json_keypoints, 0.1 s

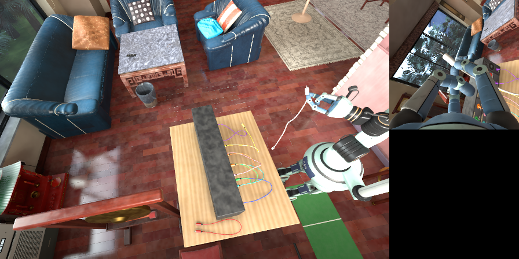R 306 -134 635, 73 -68 1, 1 -1 -100, 13, tips 0 28 99, 7 5 146, -6 5 146. Base. Camera 785 353 1254, 5 -51 -86, -99 6 -9
{"arm": {"points": [217.9, -51.7, 633.2, 305.4, -133.4, 651.6, 305.8, -133.6, 618.1], "thumb": [0.0, 28.1, 99.3], "index": [6.7, 5.0, 146.0], "middle": [-5.8, 5.0, 146.2]}, "base": [0.0, 0.0, 0.000]}

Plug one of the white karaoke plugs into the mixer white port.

{"arm": {"points": [217.7, -51.9, 633.2, 305.2, -133.7, 651.9, 305.6, -133.9, 617.8], "thumb": [0.0, 28.0, 99.4], "index": [-8.3, 3.6, 138.0], "middle": [8.1, 3.7, 139.1]}, "base": [0.1, 0.1, 0.000]}
